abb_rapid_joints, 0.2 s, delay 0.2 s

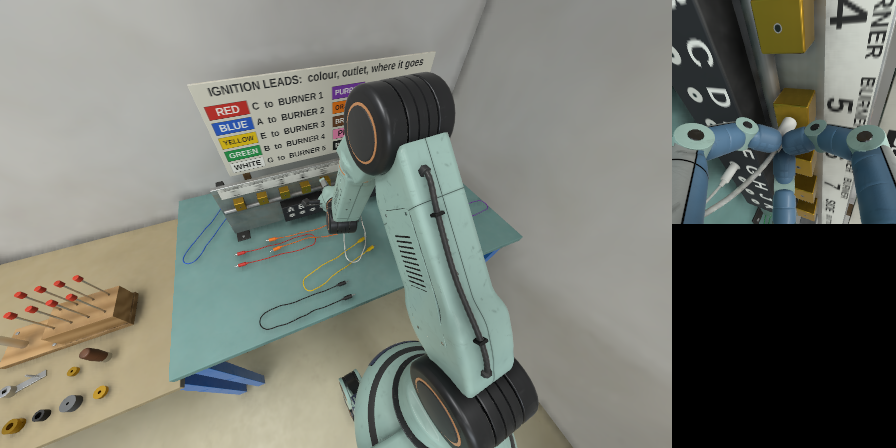R joints -3 35 123 18 -53 28, 611 -28 988, 90 -20 -38, 19 -61 77, 4, tips 0 -11 132, 6 4 132, -11 6 132. Torso joints 301. Base. Camera 38 181 1547, 58 -24 -78, -38 -92 0
MoveAbsJ [-3.1,35.0,123.5,18.1,-52.7,28.2], vmax, fine, tool0;
g_MoveTo 4.3;
Set_thumb [0.0,-11.0,132.2];
Set_index [6.0,3.6,131.7];
Set_middle [-10.7,6.4,132.4];
Set_torso [300.9];
Set_base [0.0,0.0,0.0];

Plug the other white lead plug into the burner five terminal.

MoveAbsJ [-2.8,35.9,121.1,17.9,-51.7,28.1], vmax, fine, tool0;
g_MoveTo 0.0;
Set_thumb [0.0,-6.4,130.6];
Set_index [3.3,2.0,129.6];
Set_middle [-4.4,3.0,129.7];
Set_base [0.2,0.0,0.0];
